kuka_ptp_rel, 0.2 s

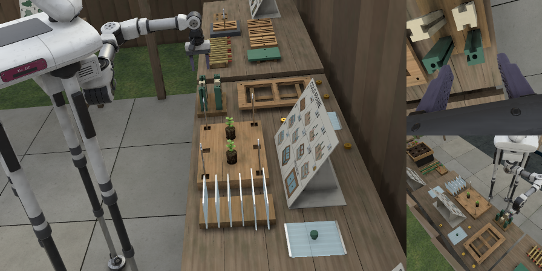R joints -58 103 88 95 77 90 90, 764 88 188, 1 0 -100, -80 60 -1, 58. Torso joints 613. Base. Camera -204 -1475 1058, 42 71 -56, 81 -57 -11

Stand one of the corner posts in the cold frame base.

PTP_REL {A1 -0.22, A2 -1.12, A3 1.19, A4 -0.04, A5 1.23, A6 -1.06, A7 0.51}
